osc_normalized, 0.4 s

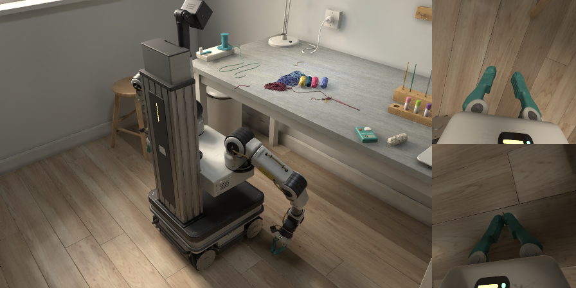R 126 -350 53, -67 0 -75, 0 100 0, 0. L 18 532 237, -3 37 -93, 100 9 0, 27. Camera -835 -1164 1456, 52 66 -54, 78 -63 -3

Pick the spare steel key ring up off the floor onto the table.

[-0.016, -0.021, 0.040, 0.000, 0.000, 0.000, 0.99, 0.000, 0.000, 0.000, 0.000, 0.000, 0.000, 0.25]
